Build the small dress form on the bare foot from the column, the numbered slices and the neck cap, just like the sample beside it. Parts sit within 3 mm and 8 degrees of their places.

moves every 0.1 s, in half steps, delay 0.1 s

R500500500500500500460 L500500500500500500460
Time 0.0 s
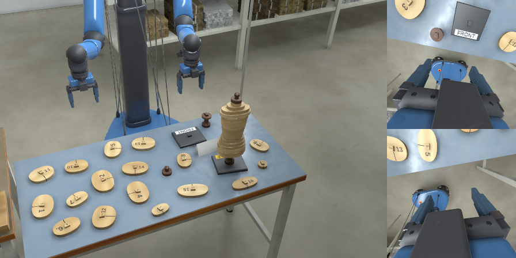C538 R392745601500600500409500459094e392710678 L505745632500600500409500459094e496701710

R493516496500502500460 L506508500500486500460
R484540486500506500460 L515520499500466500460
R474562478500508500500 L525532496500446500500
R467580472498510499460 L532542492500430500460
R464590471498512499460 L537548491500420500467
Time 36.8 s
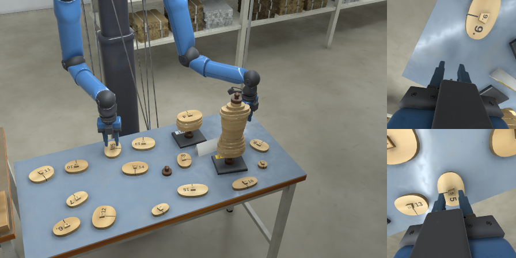C538 R421783578500600500401500490034e375719643 L570778616500600500436500423034e503718660

R500530500
R500530500
R500520500500500500466
R500510500
hold
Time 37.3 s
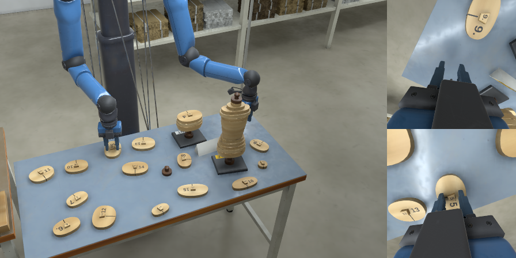C538 R421789578500600500401500490034e375719643 L570778616500600500436500423034e503718660

hold
hold
hold
R500500500
R500490500
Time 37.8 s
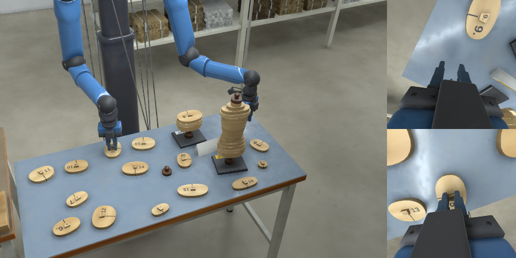C538 R421789578500600500401500490017e375719643 L570778617500600500436500423034e503718660

R502476501
R516466503499488502500
R533460503500476500500
R552454503500464500500
R566452506502454501500
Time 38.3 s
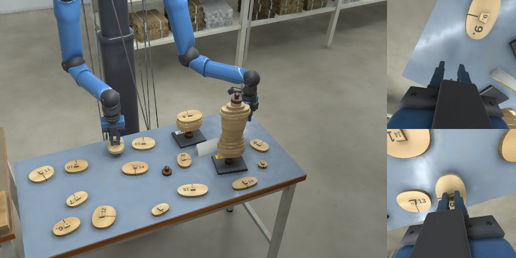C538 R426781579500600500403500477017e375719641 L570778617500600500436500423034e503718660

R578448508502446501500
R587444511501438498500
R597440514501434498500
R604440519500430500500
R610442523502428501500
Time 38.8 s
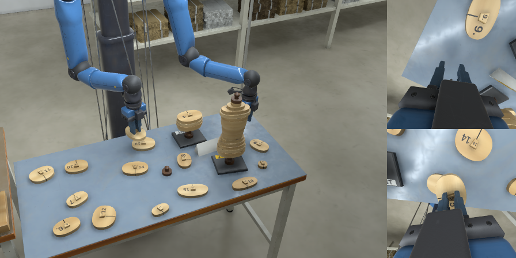C538 R450765582500600499431499428017e384721629 L570778616500600500436500423034e503718660

R614444526502428501500
R617450529501426498500
R619456536501428498500
R614466543500432500500
R606476547500436500500
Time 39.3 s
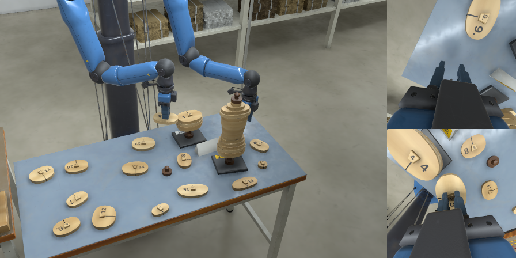C538 R483752591499600500494500400017e409717619 L570778616500600500436500423034e503718660

R596490546501442498500
R582500543501452498500
R555504530501468498500
R528506516501484498500
R511510506501494498500
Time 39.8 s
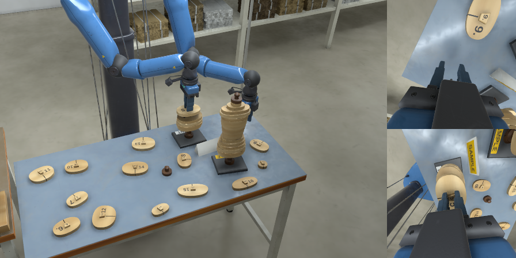C538 R504750602499600500538500408017e428709619 L570778617500600500436500423034e503718660

R500512500
hold
R500502500
hold
hold
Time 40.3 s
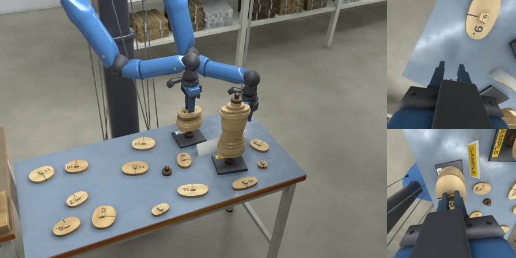C538 R505752602500600500540500408017e428709619 L570778616500600500436500423034e503718660

hold
R497504501
R497508501
R499510502
R500512500
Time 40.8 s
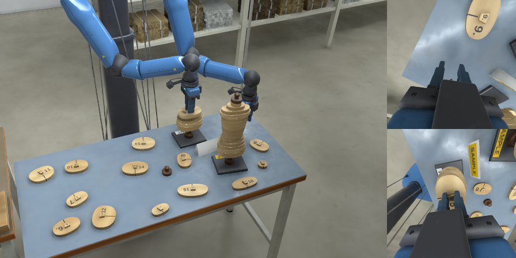C538 R505754602500600500540500408017e428709619 L570778616500600500436500423034e503718660

R500512500
R498510499
R498506499
hold
hold
R500500500500500500510
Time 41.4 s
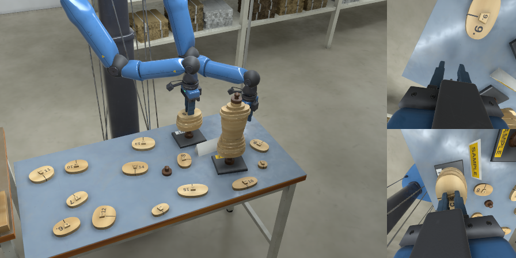C538 R505756602500600500540500408017e428709619 L570778617500600500436500423034e503718660

R500498500500500500507
hold
hold
hold
R497496501500500500510
R498486499
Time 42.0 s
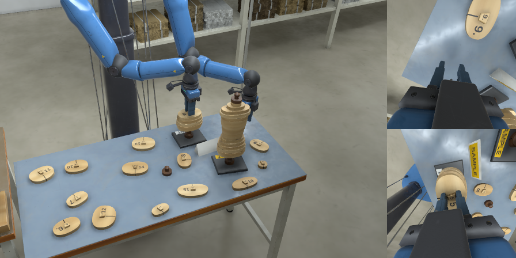C538 R505756602500600500540500408024e428709619 L570778616500600500436500423034e503718660

R497478497
R481480481
R458490462500498500500
R437498443
R423504429499496502500
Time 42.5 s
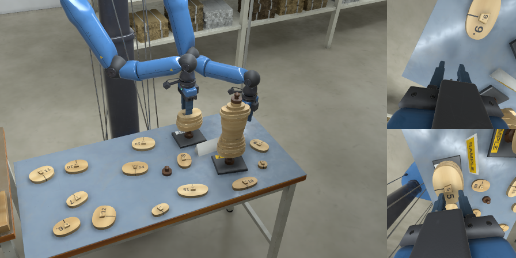C538 R500752598500600500540500408034e425711618 L570778617500600500436500423034e503718660

R412512419
R405518414500496500500
R403520412500496500500
R404522410499494502500
R403524412499494502500
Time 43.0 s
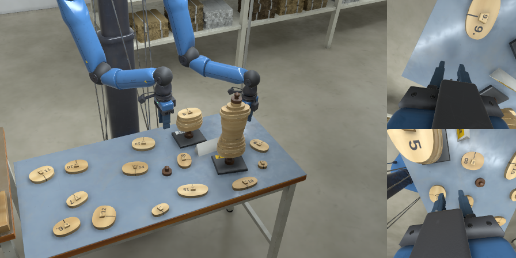C538 R476755575501600500543500410034e409716615 L570778616500600500436500423034e503718660

R403524412497494501500
R404526410497494501500
R404528410500494500500
R404530410500494500500
R404530410497494501500
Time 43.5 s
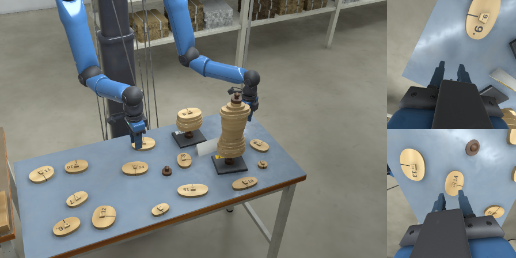C538 R449762550500600501549501413034e399718611 L570778617500600500436500423034e503718660

R404530410497494501500
R402530409497494501500
R402530409497496501500
R404532410497496501500
R405532408499494502500
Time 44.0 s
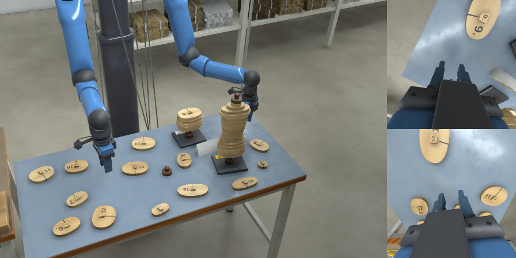C538 R422771526500600501553500415034e395715601 L570778617500600500436500423034e503718660

R407530409
R409528414497496501500
R415526420497496501500
R428522433
R443518444497498501500
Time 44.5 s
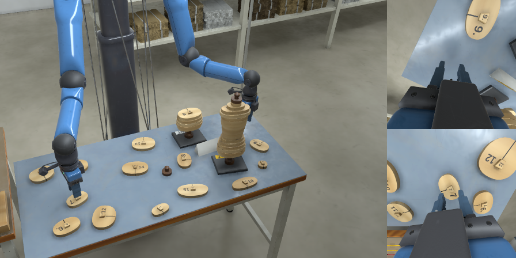C538 R397780502500600501557501418034e389706580 L570778616500600500436500423034e503718660

R464512462
R481504481
R494502494
hold
hold
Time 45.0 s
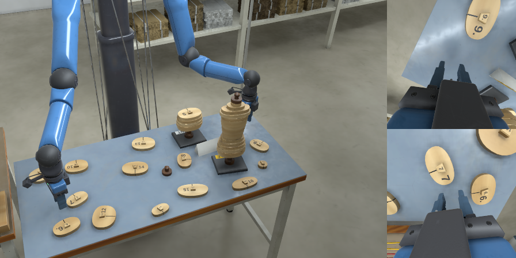C538 R388783493500600500558500418034e386698569 L570778616500600500436500423034e503718660

hold
hold
B502500500
R500498500 B508500500
B515500500
B522500500
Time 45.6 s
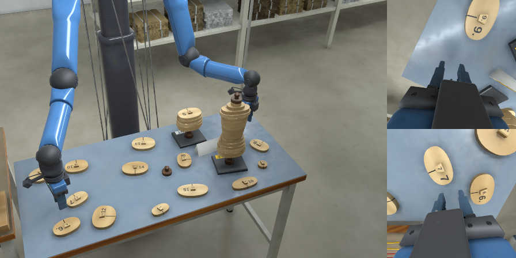C538 R388783492500600500558500418034e387698568 L570778616500600500436500423034e504718658

B527500500
B529500499
B528500499
B525501500
B520501500
